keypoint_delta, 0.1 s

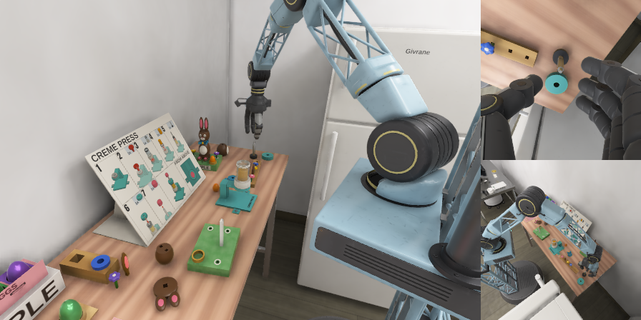R 86 464 1234, 0 100 0, -15 0 99, 48, tips 0 -37 176, 30 35 178, 0 34 178, -30 34 178. Base. Camera 603, 1 45 89, 100 -3 0

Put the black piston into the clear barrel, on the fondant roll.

R500510500499500506501500495t500504500i500496500m500496500r500496500 B500500500
